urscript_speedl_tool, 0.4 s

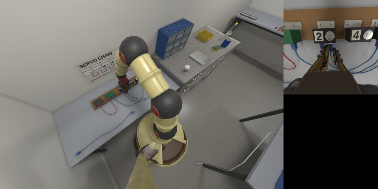R -162 861 505, 1 100 0, 79 -1 61, 14. Base. Camera 1728, 0 88 47, 100 0 0

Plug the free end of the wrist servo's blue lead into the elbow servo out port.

speedl(in_tool([0.037, 0.001, -0.008, 0.00, 0.00, 0.00]), a=5)
rq_move(255)
set_base([0.000, 0.000, 0.000])
